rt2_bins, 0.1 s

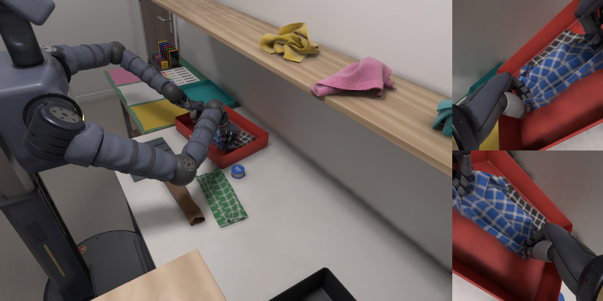R 622 -13 835, -15 -5 -99, 94 30 -16, 0, tips 14 45 125, 21 55 127, 3 53 127, -13 47 121, -28 49 109. L 586 178 837, 5 0 -100, -99 -13 -5, 7, tips 15 -37 124, 21 -58 125, 4 -59 125, -13 -54 122, -28 -56 109. Base. Camera 154 -889 1588, 37 69 -62, 89 -47 1

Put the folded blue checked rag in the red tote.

0 128 128 128 128 128 128 254 128 128 128 128 128 128 128 128 128 128 128 128 128 128 128 128 128 129 128 128 128 235 128 128 128 128 128 128 128 129 128 128 128 128 128 128 128 128 128 128
